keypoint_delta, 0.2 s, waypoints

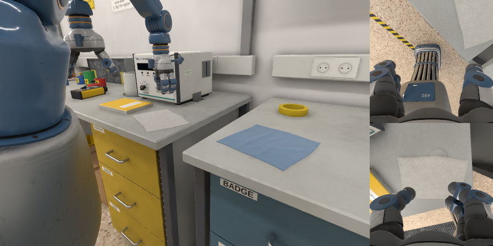R -85 129 751, 0 100 0, 45 0 -89, 54, tips 0 -39 116, 15 37 117, -15 37 117. L -287 53 615, 0 100 0, 100 0 9, 115, tips 0 72 116, 15 -71 117, -15 -71 117. Camera 1135, -1 35 94, 100 4 0

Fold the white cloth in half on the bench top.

R485547490498501504502501496t500500500i500500500m500500500 L500500500
